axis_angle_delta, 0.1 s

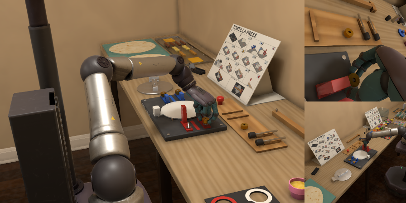R 467 402 51, -1 0 -100, 74 -68 -1, 24, tips 16 27 124, 23 66 125, 5 66 125, -9 40 62, -21 40 55. Base. Camera -12 -822 682, 20 90 -39, 97 -25 -7

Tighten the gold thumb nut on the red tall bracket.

position: 0.0 -0.1 0.1; rotation: 0.00 0.00 1.00 29.7; gripper: 2.7; thumb: 0.0 -0.1 0.0; index: 0.0 0.1 0.0; middle: 0.0 0.2 0.0; little: 0.0 0.0 0.0
